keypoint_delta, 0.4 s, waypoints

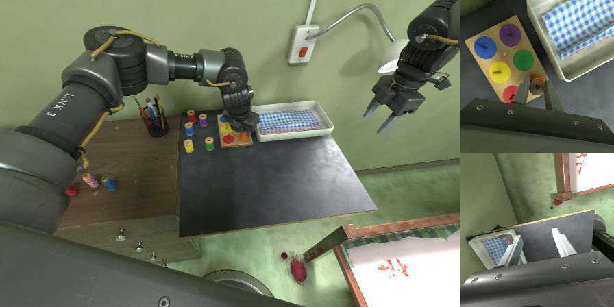R 437 401 440, 0 100 0, 14 0 -99, 60. L 52 516 514, 18 94 28, 85 0 -53, 28. Base. Camera 563, 0 78 62, 100 0 0

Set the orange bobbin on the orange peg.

R500500500 L500500500512500492488500508 B500500500
